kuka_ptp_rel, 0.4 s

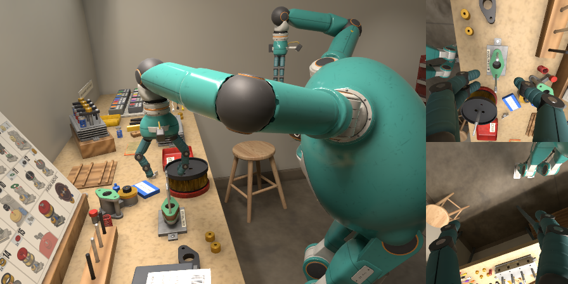R joints 103 135 -53 132 128 -101 -60, 248 -401 1081, 0 0 -100, 0 100 0, 126, tips 0 -75 146, 12 74 147, -12 74 147. L joints 121 91 -87 108 -71 91 65, 462 325 1005, 0 0 -100, 92 39 0, 58, tips 0 39 146, 12 -37 146, -12 -37 147. Torso joints 416. Base. Camera 125 1020 1374, 27 -89 -37, -96 -26 -6

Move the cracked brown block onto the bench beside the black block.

L: PTP_REL {A1 -2.96, A2 0.10, A3 -0.77, A4 1.43, A5 -1.91, A6 -3.42, A7 0.26}
L: GRIP(58.6)
